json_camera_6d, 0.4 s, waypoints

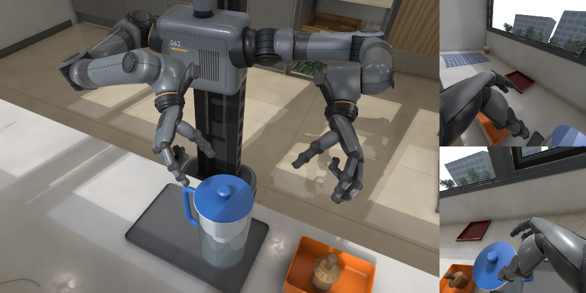R -51 41 669, 62 76 17, -59 60 -54, 52, tips 17 0 124, 28 93 125, 6 43 74, -13 41 65. L 196 64 630, -61 78 13, -57 -55 61, 90, tips 17 7 123, 28 -100 125, 6 -100 125, -13 -40 67. Camera 765, 0 -73 -68
{"right": {"position": [-0.051, 0.041, 0.669], "rotation": [0.518, -0.235, -0.822, -0.586, 0.603, -0.541], "gripper": 0.052, "thumb": [0.017, 0.000, 0.124], "index": [0.028, 0.093, 0.125], "middle": [0.006, 0.043, 0.074], "ring": [-0.013, 0.041, 0.065]}, "left": {"position": [0.196, 0.064, 0.630], "rotation": [-0.549, -0.298, -0.781, -0.567, -0.553, 0.610], "gripper": 0.090, "thumb": [0.017, 0.007, 0.123], "index": [0.028, -0.100, 0.125], "middle": [0.006, -0.100, 0.125], "ring": [-0.013, -0.040, 0.067]}}

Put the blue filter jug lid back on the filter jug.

{"right": {"position": [-0.128, 0.007, 0.701], "rotation": [0.565, -0.298, -0.769, -0.524, 0.591, -0.613], "gripper": 0.054, "thumb": [0.017, -0.002, 0.124], "index": [0.028, 0.094, 0.125], "middle": [0.006, 0.044, 0.075], "ring": [-0.013, 0.041, 0.066]}, "left": {"position": [0.196, 0.064, 0.631], "rotation": [-0.549, -0.298, -0.781, -0.568, -0.553, 0.610], "gripper": 0.090, "thumb": [0.017, 0.007, 0.123], "index": [0.029, -0.100, 0.125], "middle": [0.006, -0.100, 0.125], "ring": [-0.013, -0.040, 0.067]}}
